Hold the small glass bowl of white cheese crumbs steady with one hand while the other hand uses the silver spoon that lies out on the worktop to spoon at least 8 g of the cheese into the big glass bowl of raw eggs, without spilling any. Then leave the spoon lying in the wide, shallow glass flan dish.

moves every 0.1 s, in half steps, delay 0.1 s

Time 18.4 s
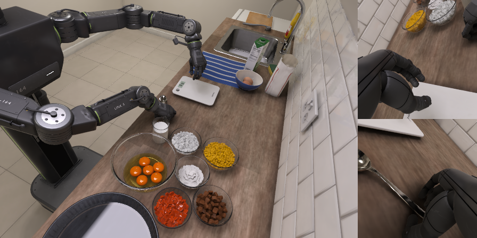C546 R499665408506599512599492511019t514518589i514562591m505537562r492534555l482533550e420614346 L529631448500600501458500591023t513479605i520442606m506443606r492466556l482467551e454592499

Rt500499502
R500508498
hold
Rt500498503
R498504498
R494500499500500498500
R491498498t500504501i500495500
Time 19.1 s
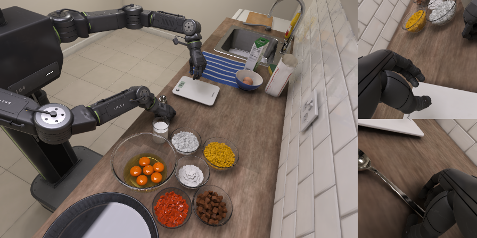C546 R499665408506599512599493511019t514518590i514562591m505537562r492534555l482533550e420614346 L529631448500600501458500591023t513479605i520442606m506443606r492466556l482467551e454592499

hold
Ri501495500
Rt500502500i500495500
Rt500502500i500495500
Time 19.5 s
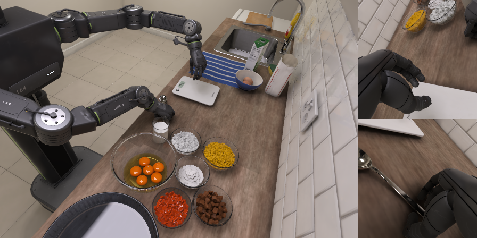C546 R498665407506599511599492511013t514521590i514557591m505537562r492534555l482533550e420614345 L529631448500600501458500591023t513479605i520442606m506443606r492466556l482467551e454592499

Rt500502500i500495500
Rt501503500i501495500
Rt501503501i501495500
Rt500503501i500495500
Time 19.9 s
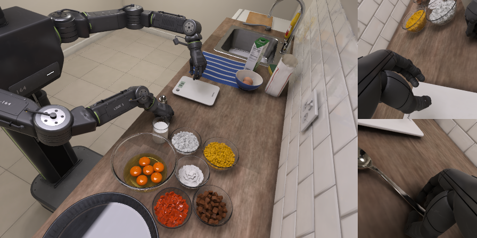C546 R498665407507599511599492511008t515524590i515551592m505537562r492534555l482533550e420614345 L529631448500600501458500591023t513479605i520442606m506443606r492466556l482467551e454592499

Rt500503500i500495500
Rt500503500i501495500
Rt500503500i501495500
Rt500500499i500498499
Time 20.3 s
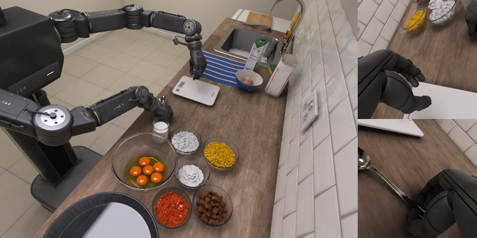C546 R498665408507599511599492511002t515527591i516547593m505537562r492534555l482533550e420614345 L529631448500600501458500591023t513479605i520442606m506443606r492466556l482467551e454592499

Rt500503498i500496497m500500498r500500498l500500499
Rm500500497l501500498
Rt500505498i501495497r500500497
Ri501496498m500500497l501500498 L496498499
Rr500500498l500500498
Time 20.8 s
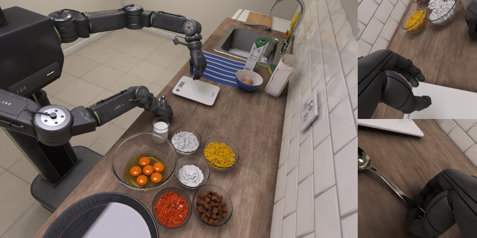C546 R498665408507599511599492511001t514527590i516546591m505537559r492534552l482533547e420614345 L529631448500600501458500591023t513479605i520442606m506443606r492466556l482467551e454592499

Rm500500497r500500498l500500498
Rt501504499r500500498l500500498
Rm500500497r500501498
R498498500m500500499l500501499
hold
R498496500r500501500
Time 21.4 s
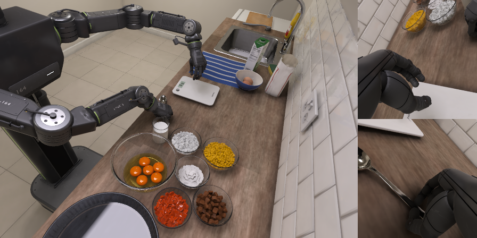C546 R499665408507599511599492511001t515527590i516545591m505537555r492534550l482534545e420614345 L529631448500600501458500591023t513479605i520442606m506443606r492466556l482467551e453592499

R496494499m500500501l500500501
R496490499
R498486498
R498480498
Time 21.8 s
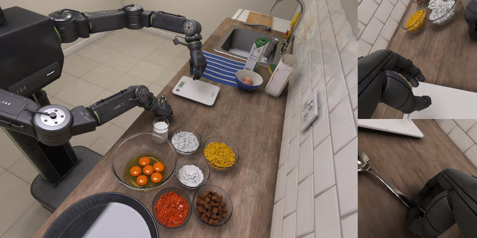C546 R498664408507599512599492511001t515528590i516545591m505537556r492535550l482534546e420613345 L529631448500600501458500591023t513479605i520442606m506443606r492466556l482467551e453592499

R498476498
R496466499
R496460499
R496452499
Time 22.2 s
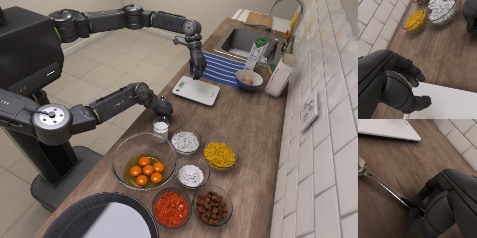C546 R498659408507599511599492511001t515527590i516545591m505537556r492535550l482534546e420611344 L529631448500600501458500591023t513479605i520442606m506443606r492466556l482467551e453592499

R498450498
R498452498
R498462498
hold
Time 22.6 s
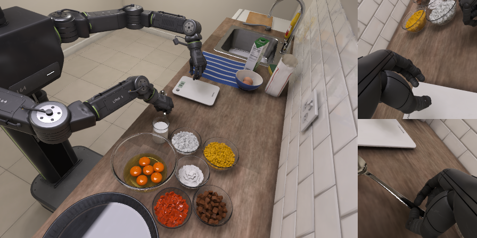C546 R498652408507599511599492511001t515527590i516545591m505537556r492535550l482534546e421608343 L529631448500600501458500591023t513479605i520442606m506443606r492466556l482467551e453592499

hold
R496494499
hold
hold
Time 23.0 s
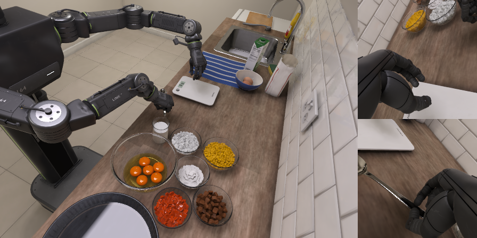C546 R498651408507599511599492511001t515527590i516545591m505537556r492535550l482534546e421607343 L529631448500600501458500591023t513479605i520442606m506443606r492466556l482467551e453592499

hold
R503490495498500498500
R510480492494500499500
R525462482487500497500
R535444472480500494500t501505498i500496499r500500501
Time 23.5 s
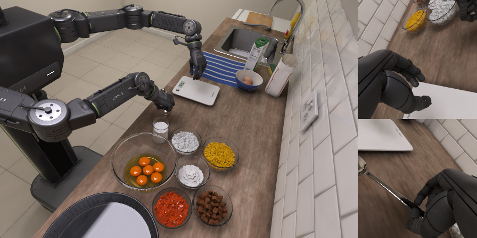C546 R500649406507599509599492511001t515527590i516545591m505537556r492535550l482534546e422606344 L529631448500600501458500591023t513479605i520442606m506443606r492466556l482467551e453592499

R542428460474500494500e512442526
R543420445470502492500e511434522 L495498497
R542420431466502493500 L495500487496502499500
R537424420464502494500 L492502473493504497500
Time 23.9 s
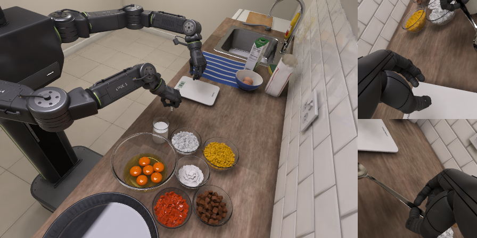C546 R508637399511599493599490512001t515528590i515546593m505537556r492535551l482534546e423596347 L529631447500600500459500591023t513479605i520442606m506443606r492466556l482467551e453592499

R531430411464502494500 L487504450487506495500
R528436404462504494500t501506497i502493495r500500499l501500499 L483508426480510494500
R522444397462504494500t501508497i502492495m500501499r500500498 L477512407476514493500
R519452393462506496500 L476514393472516492500
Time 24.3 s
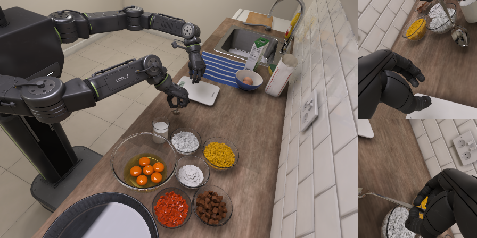C546 R513628385513596476599490513001t516528590i516546593m505537556r492535550l482534545e423590347 L528632439502600493462507592023t513479605i520442606m506443606r492466556l482467551e454593499

R518458389464506496500t500509496i501490494m500500498r500501498l500501498 L475516387469516490500
R518464387464506496500t499506498m500500498 L474516385467514491500e515528474
R518466387462506494500i500494497m500500498 L472516385467514491500e518528469
R518468387462506496500r499501499 L473516387467514491500
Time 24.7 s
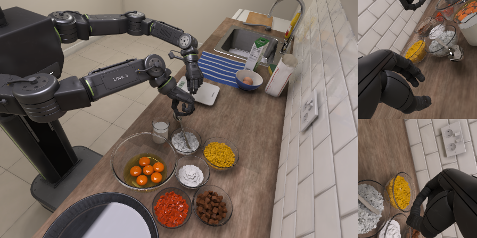C546 R517621365514588454599490512000t515532589i517541591m505537554r492536548l482535543e423585343 L524635419506596474472526592023t513479605i520442606m506443606r492466556l482467551e456598495

R519468393462504496500t500506497i501494496 L471516388467516491500
R516472408469504497500t501507497 L475514397470514492500
R511482440479502497500t501507497r500500499 L480508429
Rt501502500i500498499m500501498r500500498l500501499 L487504462489504496500
